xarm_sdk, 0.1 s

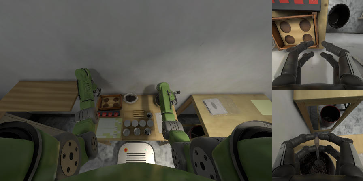R 511 -359 95, -4 -62 -78, -100 5 1, 5, tips 18 -12 131, 18 9 130, -18 9 130, -18 -10 131. L 555 365 149, 0 0 -100, 1 100 0, 19, tips 18 17 146, 18 -17 146, -18 -17 147, -18 17 146. Base. Head 0 55. Camera 106 1 848, 57 0 -82, 0 -100 0
right.set_servo_cartesian([510.9, -358.8, 94.6, 179.5, -38.3, -92.5])
right.set_gripper_position(37)
right.move_thumb(18.4, -12.1, 130.8)
right.move_index(18.4, 9.4, 130.0)
right.move_middle(-18.4, 9.3, 130.0)
right.move_ring(-18.4, -10.2, 130.6)
left.set_servo_cartesian([555.5, 364.8, 148.9, 180.0, 0.0, 179.4])
left.set_gripper_position(126)
left.move_thumb(18.3, 17.2, 146.1)
left.move_index(18.4, -17.5, 146.5)
left.move_middle(-18.4, -17.2, 146.6)
left.move_ring(-18.4, 16.9, 146.2)
base.move(0.0, 0.0, 0.0)
head.move(-0.1, 55.0)

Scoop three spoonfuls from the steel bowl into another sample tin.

right.set_servo_cartesian([516.5, -347.6, 77.0, 179.6, -28.1, -92.6])
right.set_gripper_position(26)
right.move_thumb(18.4, -11.0, 129.7)
right.move_index(18.4, 9.2, 130.2)
right.move_middle(-18.4, 8.8, 129.5)
right.move_ring(-18.4, -8.6, 129.7)
left.set_servo_cartesian([555.4, 364.4, 149.3, 180.0, 0.0, 179.4])
left.set_gripper_position(127)
left.move_thumb(18.2, 17.0, 146.1)
left.move_index(18.4, -17.4, 146.4)
left.move_middle(-18.4, -17.4, 146.1)
base.move(0.1, 0.0, 0.0)
